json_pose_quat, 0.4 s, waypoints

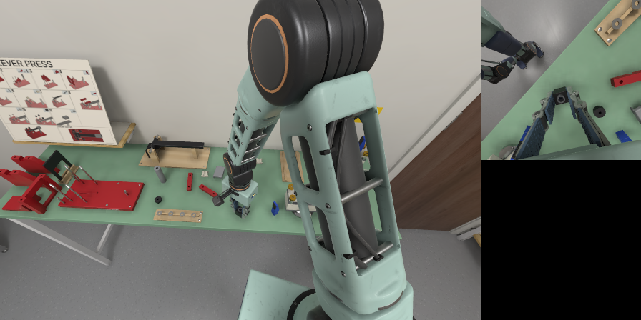R 309 252 30, 0 0 -100, 32 95 0, 27. Base. Camera -7 157 712, 61 18 -77, 29 -96 0
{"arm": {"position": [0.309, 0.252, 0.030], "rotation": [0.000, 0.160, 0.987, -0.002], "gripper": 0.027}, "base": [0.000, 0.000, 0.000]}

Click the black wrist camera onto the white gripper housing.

{"arm": {"position": [0.311, 0.241, 0.128], "rotation": [-0.002, 0.146, 0.989, -0.002], "gripper": 0.017}}
